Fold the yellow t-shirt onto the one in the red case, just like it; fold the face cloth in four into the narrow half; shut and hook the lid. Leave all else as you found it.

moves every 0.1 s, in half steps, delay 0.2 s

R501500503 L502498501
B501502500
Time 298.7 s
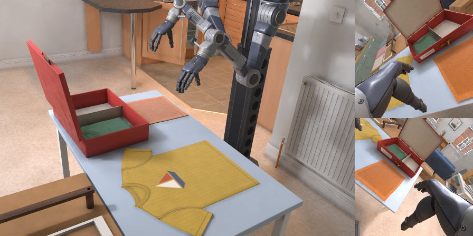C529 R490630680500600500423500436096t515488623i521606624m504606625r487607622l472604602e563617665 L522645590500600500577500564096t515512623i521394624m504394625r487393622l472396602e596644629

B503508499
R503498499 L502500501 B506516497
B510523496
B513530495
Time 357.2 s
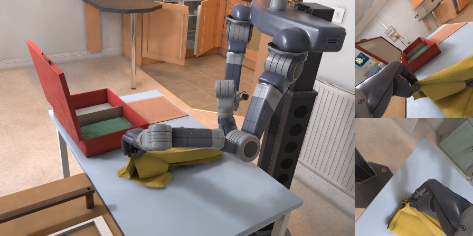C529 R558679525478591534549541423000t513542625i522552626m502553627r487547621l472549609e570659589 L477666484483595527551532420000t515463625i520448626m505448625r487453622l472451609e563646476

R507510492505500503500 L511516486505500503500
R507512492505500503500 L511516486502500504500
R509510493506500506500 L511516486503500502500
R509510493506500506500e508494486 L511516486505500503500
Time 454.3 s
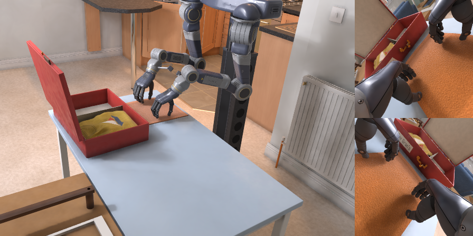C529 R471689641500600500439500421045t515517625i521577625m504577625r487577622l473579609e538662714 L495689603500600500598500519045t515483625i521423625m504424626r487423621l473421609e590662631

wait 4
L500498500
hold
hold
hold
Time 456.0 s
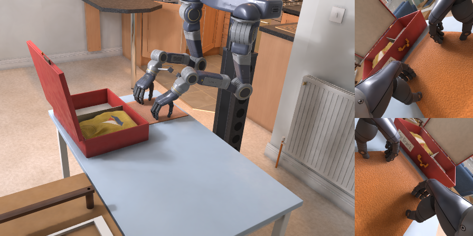C529 R471690641500600500439500421045t515517625i521577625m504577625r487577622l473579609e539662714 L495691603499600499598501519045t515484624i521424625m504424625r487423621l473421609e590662632

L502510501
Rt501500499 Lt500499500m499498500
L502508501
Rm501501500
hold
Lm500499501
Ri500501501
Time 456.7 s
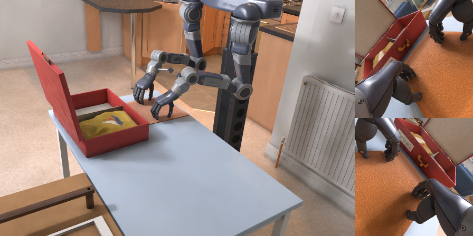C529 R471691641500600500439500421045t515516624i521576625m505577625r487577622l473579609e539662714 L495691603499600499598501519045t515483624i521424626m504423625r487423621l473421609e590662632

Rt501501501m500501501
Rt500505501i500495501m500496501r500495500l500495500 Lt500495500i500506500m500505500r500505500l500505500
R502506501i500494500
Rt500505500i500493499m500495500r500495500l500495500 Lt500495500i500506500m500505500r500505500l500505500
Rt500505499i500492499m499494499r500495500l500495500 L502510501501500498500t500495500i500507500m500505500r500505500l500505500
Rt500505500m499494500r500495500l500495500 Li500507500m500505500r500505500l500505500
Rt500505500i500495500m500495500r500495500l500495500 Lt500495500i500507499m500505500r500504500l500505500
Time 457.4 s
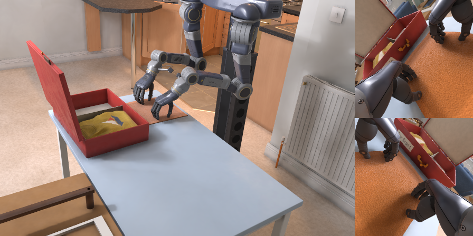C529 R471690641500600500439499420036t515520624i521570625m504571625r487571622l473573609e539662714 L495690603499600499598501519037t515480625i521428626m504428625r487429621l473427609e590662632

Rt500504500i500495500m500495500r500495500l500495500 Lt501495500i500508499m500505500r500504500l500505500
Rt500505500i500494500m500495500r500495500l500495500 Lt501494500i500508499m500505500r500504500l500505500
Rt500506500i500494500m500495500r500495500l500495500 L503508499t501494500m500505500r500504500l500505500
Ri500493500m500495500r500495500l500495500 Lt501493500i500506500m500505500r500504500l500505500
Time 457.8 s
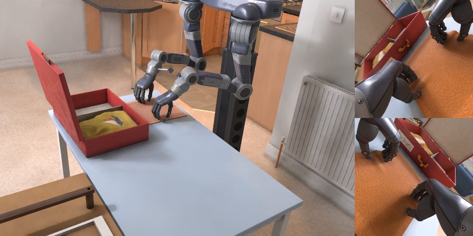C529 R471690641500600499439499420027t515524625i521566626m504565625r487565622l473567609e539662714 L495690603499600500598501519028t514477625i521434626m504434625r487434621l473433609e590662632

Rt500506500i499492499m500495500r500495500l500495500 Lt500493500i500506500m500505500r500504500l500505500
Rt500506500i499491499m500495500r500495500l500495500 Lt500493500i499507500m500505500r500504500l500505500
Rt500506500i499491499m500494500r500494500l500495500 Lt500493499i499508499m500506500r500505500l500505500
R501506503t501507499i500492499m500494499r500494500l500495500 Lt500493500i499503499m500506500r500505500l500505500
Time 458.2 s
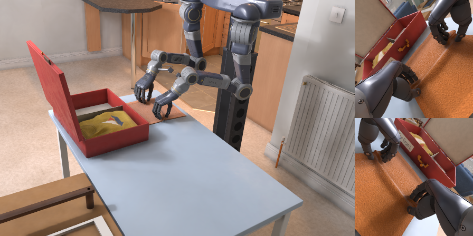C529 R471690641500600499439499420017t515529625i521561626m504561626r487559622l473561609e539662714 L495690603499600500598501519018t515471625i522438626m504438626r487439621l473439609e590662632

Rt501507499i500496499m500494499r500494500l500495500 Lt500493500m500506500r500505500l500505500
Rt500507500m500494500r500494500l500495500 Lt500494500m500506500r500505500l500505500
Rt500502500m500494500r500494500l500495500 Lt501492499m500507499r500505500l500505500
Rm500496499l500495500 Lt501494499i500502500m500503499r500504500l500504500
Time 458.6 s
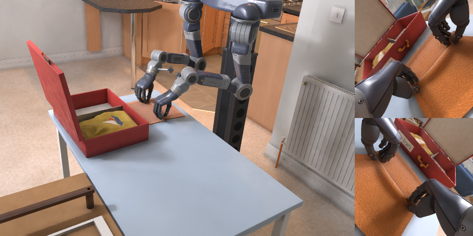C529 R471690641500600499439499420008t515533625i521557626m504556626r487551622l473554609e539662714 L495690604499600500598501519008t514465625i521440626m504444627r487445621l473446609e590662632

Rt501517495i499489497m500494497 Lt502483494i500509497m500506497r500504500l500501500
Rt503530488i499483494m501491495 Lt503470487i499516494m501510495l500501500
Rt504538481i498478490m501489494 Lt505462480i499520491m501513493
Lm501513494
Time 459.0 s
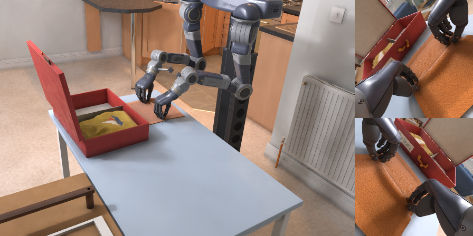C529 R471690641500600499439499420003t516536625i522555626m504554626r487547622l473549609e539662714 L495690604499600500598501519002t515461625i521443625m504445626r487450622l473449609e590662632

Lt504464481i498518492
Rm501489494
R500506504t504535482i497478490m501488494
L503510499m500513494
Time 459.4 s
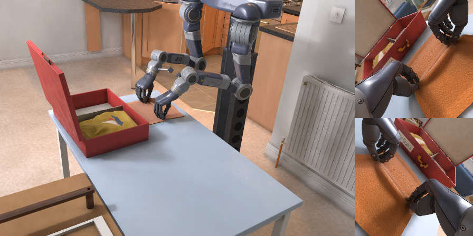C529 R471690641500600499439499420001t516538624i522555626m504554626r487547622l473549609e539662714 L495690603499600500598501519001t516460624i523444625m505445626r487451622l473449609e590662632

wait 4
R501508503
hold
L504508498
hold
L504510498
R502506504
hold
hold
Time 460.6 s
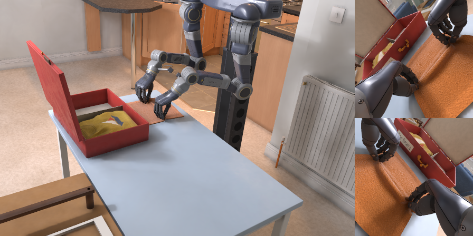C529 R471690641500600499439499421001t517538624i523555626m505554626r487547622l473549609e539662714 L495690604499600500598501519001t515460624i521444625m504445626r487451622l473449609e590662632

R501508503
hold
hold
R501506503
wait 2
R499500502 L502502497
R497492501 L499494495
R492484498 L493486491
R487476495501500503500 L492476490499500502500i499518492
R485470494498500503500 L488470488
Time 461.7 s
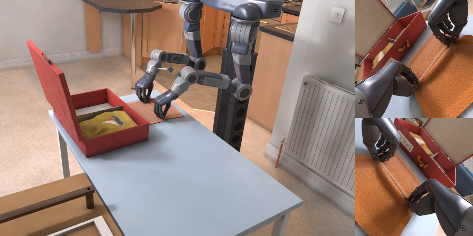C529 R471689641500600500439500421000t517539624i523555627m505554626r487547622l473549609e537663714 L494689603500600500598500519000t515460624i521444625m504444627r487451622l473449609e589662629

R484466493498500503500 L486466489499500502500
R480464490 L484464488498498503500
R478462489498500503500 L481464484
R477462488 L480462483496500502500
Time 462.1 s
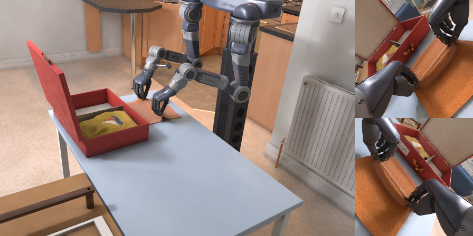C529 R467683639498600499439498420000t517540624i523555627m505554626r487547622l473549609e530664712 L491683601498600499598502519000t515459624i521444625m504444627r487451622l473449609e585664621

R477460488498500503500 L480460483496500502500
R477462488500500504500 L478460482498500503500
R477462488500502504500 L479462481
R477464488498502503500 L481464482498498503500
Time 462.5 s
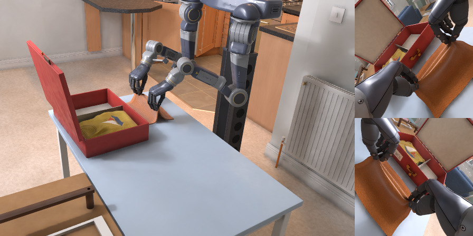C529 R462674636496600498440496420000t517540624i523555627m505554626r487547622l473549609e520664708 L486675598496600497598504519000t515459624i521444625m504444627r487451622l473449609e579663610

R476464490498500503500 L482466483
R479468492 L484468484
R481472493498500503500 L485470486497500501500
R485476494 L487474487496500502500
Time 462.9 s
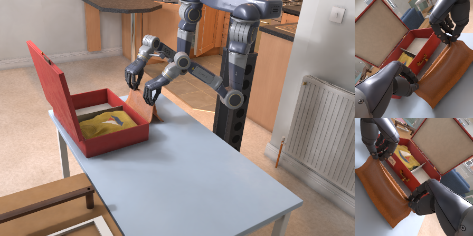C529 R457667633494600497439494421000t517540624i523556627m505554626r487547622l473549609e511663705 L481667594494600497598507520000t515458624i521444625m504444627r487451622l473449609e573662601

R487478495 L490480489
R489484498501500503500 L495486492r500501500
R495490501 L497490493
hold
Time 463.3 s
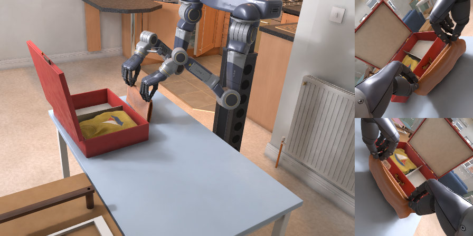C529 R454662631493600496440492421000t517540624i523556627m505554626r487547622l473549609e506662703 L478662592493600495598508519000t515458624i521444625m504444627r487451622l473449609e569660596

R498498503
hold
hold
hold
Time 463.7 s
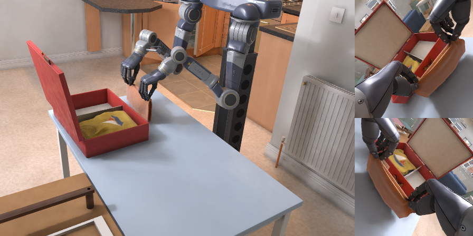C529 R453661630492600496440492421000t517540624i523556627m505554626r487547622l473549609e506661703 L477661592493600495598508519000t515458624i521444625m504444627r487452622l473449609e568659595

hold
hold
hold
hold
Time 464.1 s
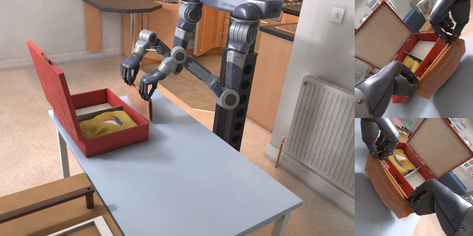C529 R453661630492600496440492421000t517540624i523556627m505554626r487547622l473549609e506661703 L477662592493600495598508519000t515458624i521444625m504444627r487452622l473449609e568660595

hold
hold
hold
hold
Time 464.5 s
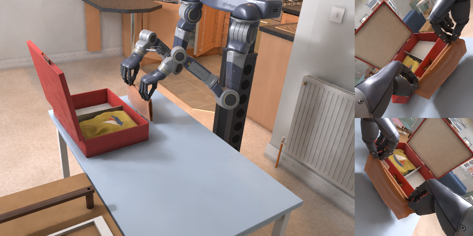C529 R453661630492600496440492421000t517540624i523556627m505554626r487547622l473549609e506661703 L477662592493600495598508519000t515458624i521444625m504444627r487452622l473449609e568660595

hold
hold
hold
hold
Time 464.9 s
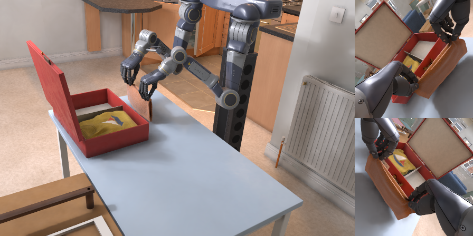C529 R453661630492600496440492421000t517540624i523556627m505554626r487547622l473549609e506661703 L477662592493600495598508519000t515458624i521444625m504444627r487452622l473449609e568660595

hold
hold
hold
hold
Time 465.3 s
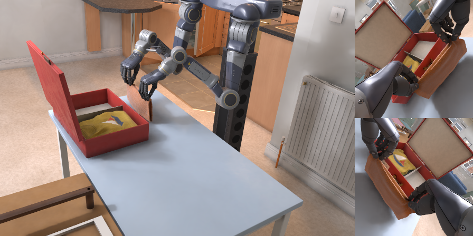C529 R453661630492600496440492421000t517540624i523556627m505554626r487547622l473549609e506661703 L477662592493600495598508519000t515458624i521444625m504444627r487452622l473449609e568660595

hold
hold
hold
hold
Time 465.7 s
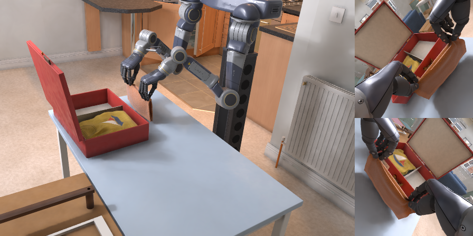C529 R453661630492600496440492421000t517540624i523556627m505554626r487547622l473549609e506661703 L477662592493600495598508519000t515458624i521444625m504444627r487452622l473449609e568660595

hold
hold
hold
hold
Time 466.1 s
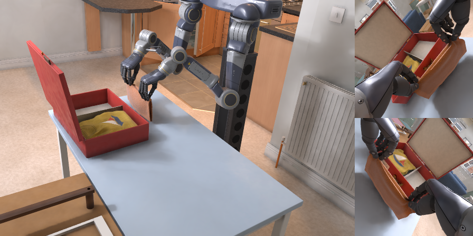C529 R453661630492600496440492421000t517540624i523556627m505554626r487547622l473549609e506661703 L477662592493600495598508519000t515458624i521444625m504444627r487452622l473449609e568660595

R506510506498502503500 L509510501497498505500
R511520509494502506500 L515520506495498509500
R515522514493500508500 L517520510495500509500
R515520514495500509500 L517518510495500509500
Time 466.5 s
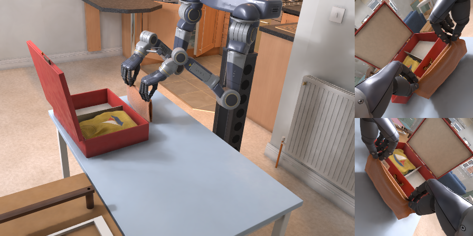C529 R455664631489599493440488421000t517540624i523556627m505554626r487547622l473549609e510663705 L479664593489599493597512519000t515458624i521444625m504444627r487452622l473449609e572661600

R516518512495500509500 L518518508495500509500
R519518511495500509500 L520516510493500508500
R521516512495500509500t504524487 L521516512493500508500
R522512513495500509500t504523487 L521514515495500509500
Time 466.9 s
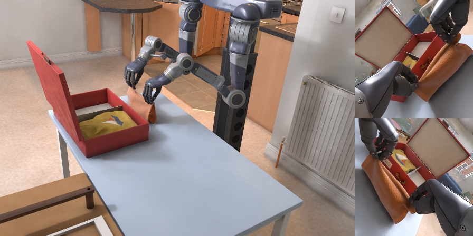C529 R457668633484598490440482422000t515549621i523551625m505549624r487547622l473549609e522664709 L482668594484598490597518519000t515458624i521444625m504444627r487452622l473449609e580664612

R524512514495500509500i496482491 L521512515495500509500
R524512514495500509500r500504500l500502500 L521512515495498509500
R522512513496500507500l500504500 L522514513496498507500e532486575
R522514513496500507500 L522514513496500507500
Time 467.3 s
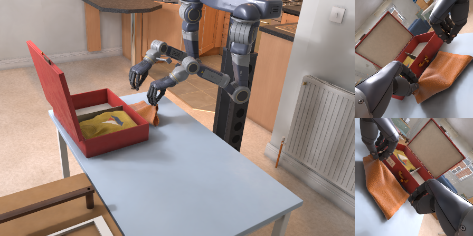C529 R463671636477596486442475423000t515549621i523552625m505549624r487549622l473550609e536663714 L486671598477596486595526518000t515458624i521444625m504444627r487452622l473449609e589663628

R522516513496500507500t504520489i496483492m500494497 L522514513496500507500
R522516513496500507500t502512493i497488495m499496498 L521516515496500507500
R522518513496500507500t500504497i498493497m499499499 L521518515496500507500
R522520513496500507500t499495501i498498500m499501501 L522520513494500506500
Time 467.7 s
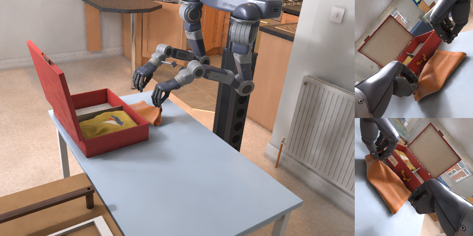C529 R467675639472594483443469424000t515548621i523552626m504549624r487551622l473553609e547659718 L491675600472594483593531518000t515458624i521444625m504444627r487452622l473449609e596658642

R522520513496500507500t499494501i499499500 L522522513496500507500
R522522513496500507500 L521522515496500507500
R522522513496500507500 L522522513497500505500
R522520513497500505500 L522522513497500505500
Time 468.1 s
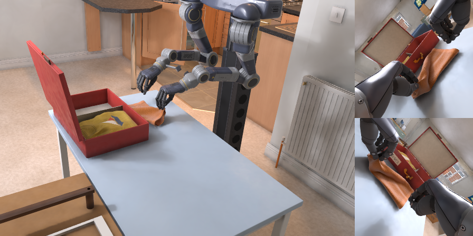C529 R472680642467592480445464425000t514542622i522552626m504550625r487551622l473553609e558654722 L495680603467592479592536516000t515458624i521444625m504444627r487452622l473449609e603652651

R521520512497500505500i500499500 L522520513496500507500
R521520512496500507500 L521518512496500507500
R519518511496500507500 L521518512496500507500i499519492
R519516511496500507500t501500501i500498500 L519516511495500504500
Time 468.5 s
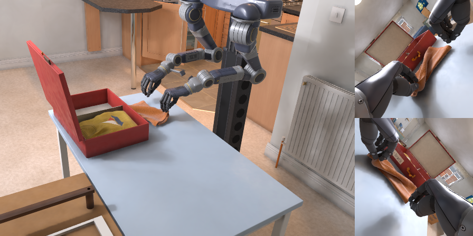C529 R475683644463590478447460425000t514542622i522552626m504550625r487551622l473553609e565649727 L499683605463590477590541515000t515458624i521444625m504444627r487452622l473449609e611647653

R519514511496500507500i499498499 L516514512495500504500
R517512510497500505500t501501500 L516512512496500507500m501514493
R515510509497500505500t501502500m500499500 L517510510497500505500
R515508509 L516508507498500503500
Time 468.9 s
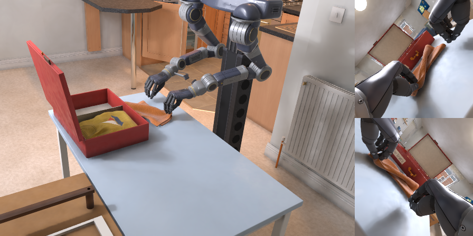C529 R479686647459588475449455427000t514541623i521549625m504550625r487551622l473553609e568644732 L503687608459588474588545514000t514458624i518444625m504444627r487452622l473449609e618643653

R515506509498500503500 L514506508498500503500
R514506508498500503500t501503499 L514506508498500503500
R512506507498500503500 L514506508498500503500
R510504506498500503500 L511504509498500503500
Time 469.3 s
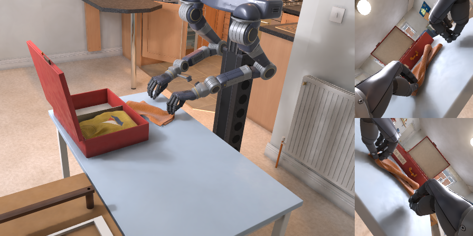C529 R482688648456586474450452428000t514540623i521549625m504550626r487551622l473553609e571641735 L506688610457586473587548513000t514458624i518444625m504444627r487452622l473449609e622641652

R507502504 L507502504
R503500502i501501500
Rt501502499 L500500500
hold
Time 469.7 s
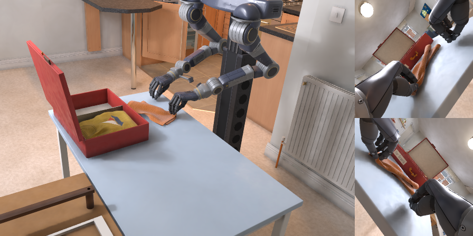C529 R484688649455585473451451428000t513541623i522549625m504550626r487551622l473553609e571639736 L508689611455585472586549512000t514458624i518443625m504444627r487452622l473449609e624639652

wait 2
R498500499
L498500499
R499500497
hold
R500500500
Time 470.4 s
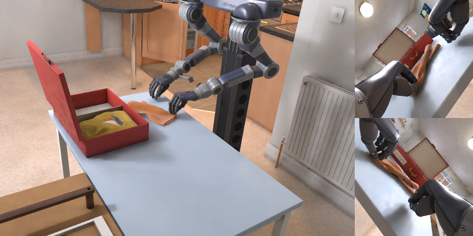C529 R484688649455585473451451428000t513540623i522548625m504550625r487551622l473553609e571640736 L507689611455585472586549512000t514458624i518443625m504444627r487452622l473449609e624639652

hold
hold
Re506498494
Re509496489
Re509498489
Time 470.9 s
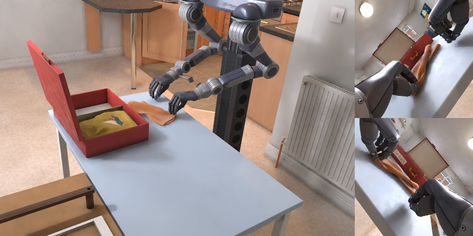C529 R483688649455585473451451428000t513540623i522548625m504550625r487551622l473553609e572640735 L507689611455585472586549512000t514458624i518443625m504444627r487452622l473449609e624639652

Re509498489
Re509498489
Re510496487
Re511496486
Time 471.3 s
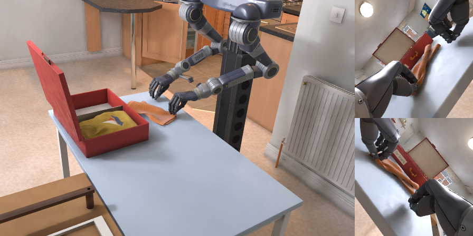C529 R483689649455585473451451428000t513540623i522548625m504550625r487551622l473553609e574639733 L507689611455585472586549512000t514458624i518443625m504444627r487452622l473449609e624639652

Re513496482
Re516494477
Re519492472
Ri501503501e520490466
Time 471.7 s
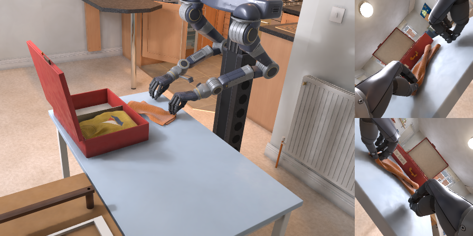C529 R483688649455585473450451428000t513540623i522548625m504550625r487551622l473553609e577638728 L507689611455585472586549512000t514458624i518443625m504444627r487452622l473449609e624639652

R493496500498496499500t501499500i501507502m500503500r500503500l499503500e513498463
R481490500498488499500t500488501i501514503m500511501r500511501l498511501
R471486501499482497500t500478501i500524501m500521500r500522501l498519501
R466486503499480495500t500477501i500524501m500523500r500524500l500521500
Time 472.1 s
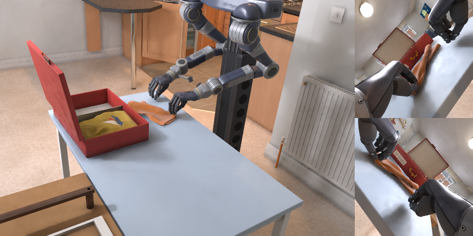C529 R482688649457585471453451426000t514538623i522553626m504553626r487555622l472557610e579638721 L508689611455585472586549512000t514458624i518443625m504444627r487452622l473449609e624639652

R462488505499478495500t501485500i499517499m501515499r500515499
R460490504499474495500t501494500i499508498m500508500r500507499l501508499
R456490504500472493500m500503500
R453490505500472493500
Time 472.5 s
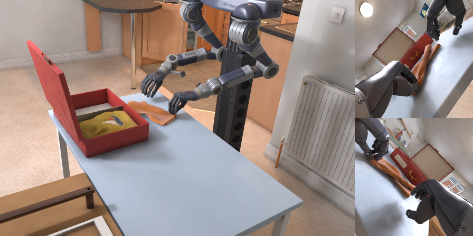C529 R474685649466586463465452420044t514516624i522576627m504575625r487577622l472578610e569648719 L507689611455585472586549512000t514458624i518443625m504444627r487452622l473449609e624639652

R453492505500472493500t500501501
R452492502500470493500
R452492502500470493500
R451492504500470493500
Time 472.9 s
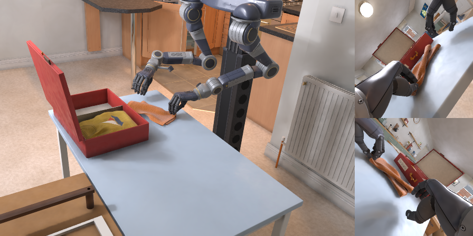C529 R464683650480588456481453414045t515517624i522577626m504577626r487578622l472579609e549659714 L507689611455585472586549512000t514458624i518443625m504444627r487452622l473449609e624639652

R454494503500472493500
R457496502499474495500
R459496503499474495500 L502500501
R463496504499476495500
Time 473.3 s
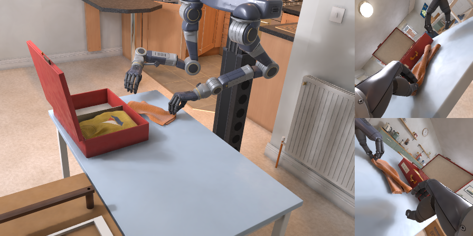C529 R453682650494588452498452412045t515517625i522577626m504577626r487578622l472579609e527664707 L507689611455585472586549512000t514458624i518443625m504444627r487452622l473449609e624639652

R468496502500480496500
R474498501500484496500e439492496
R483498501501488498500
hold
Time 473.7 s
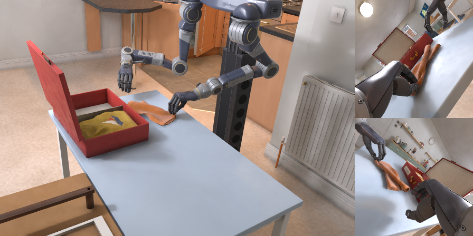C529 R446681651505587452510451413045t515517625i522577626m504577626r487578622l472579609e511663704 L507689611455585472586549512000t514458624i518443625m504444627r487452622l473449609e624639652

R500498500500500500500
hold
hold
hold
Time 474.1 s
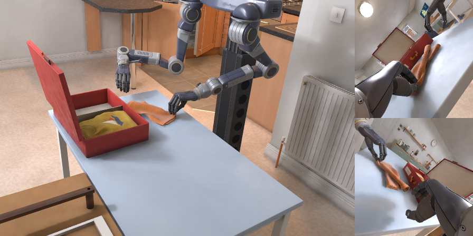C529 R445681651507588452512452413045t515517625i522577626m504577626r487578622l472579609e509662704 L507689611455585472586549512000t514458624i518443625m504444627r487452622l473449609e624639652

hold
R504498500
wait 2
R504498498
R515494483509506501500
R525488466517514499500
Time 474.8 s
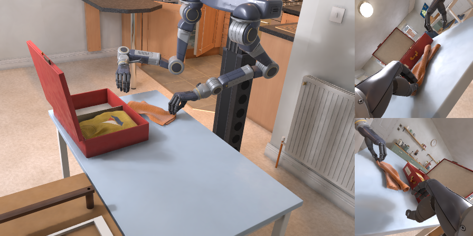C529 R445681651507588452512452413045t515517625i522577626m504577626r487578622l472579609e509662704 L507689611455585472586549512000t514458624i518443625m504444627r487452622l473449609e624639652

R531486460520518498500
R531486460519518500500
R528488461519516500500
R526492464520516498500
